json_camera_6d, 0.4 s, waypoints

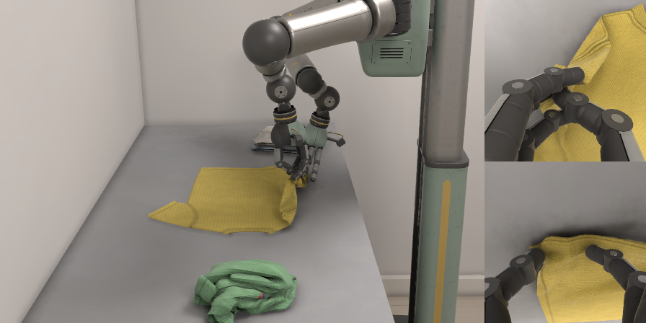R 194 21 2135, -27 91 32, -5 32 -95, 40, tips 0 -30 145, 23 99 132, 0 28 147, -23 103 129. L 138 31 1808, 17 93 33, -97 22 -12, 0, tips 0 -3 140, 23 8 141, 0 -16 149, -23 8 140. Base. Camera 763, -3 -94 -33
{"right": {"position": [0.194, 0.021, 2.135], "rotation": [0.961, 0.273, 0.043, -0.049, 0.319, -0.947], "gripper": 0.040, "thumb": [0.000, -0.030, 0.145], "index": [0.023, 0.099, 0.132], "middle": [0.000, 0.028, 0.147], "ring": [-0.023, 0.103, 0.129]}, "left": {"position": [0.138, 0.031, 1.808], "rotation": [0.183, 0.301, -0.936, -0.969, 0.217, -0.120], "gripper": 0.000, "thumb": [0.000, -0.003, 0.140], "index": [0.023, 0.008, 0.141], "middle": [0.000, -0.016, 0.149], "ring": [-0.023, 0.008, 0.140]}, "base": [0.000, 0.000, 0.000]}

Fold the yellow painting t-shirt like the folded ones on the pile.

{"right": {"position": [0.194, 0.024, 2.136], "rotation": [0.961, 0.273, 0.043, -0.049, 0.319, -0.947], "gripper": 0.041, "thumb": [0.000, -0.031, 0.145], "index": [0.023, 0.103, 0.128], "middle": [0.000, 0.029, 0.147], "ring": [-0.023, 0.102, 0.129]}, "left": {"position": [0.138, 0.031, 1.808], "rotation": [0.183, 0.301, -0.936, -0.969, 0.217, -0.120], "gripper": 0.000, "thumb": [0.000, -0.016, 0.130], "index": [0.023, 0.008, 0.141], "middle": [0.000, 0.009, 0.139], "ring": [-0.023, 0.007, 0.140]}, "base": [0.000, 0.000, 0.000]}
